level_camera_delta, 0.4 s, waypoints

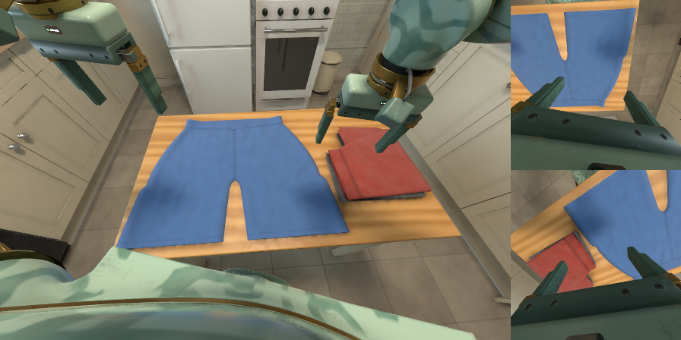R 193 263 234, 0 100 0, -98 0 20, 110. L -220 185 257, 0 100 0, -98 0 20, 110. Base. Camera 498, 0 85 53, 100 0 0

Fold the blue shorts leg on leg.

R501502474495495500456 L528512564507495500449
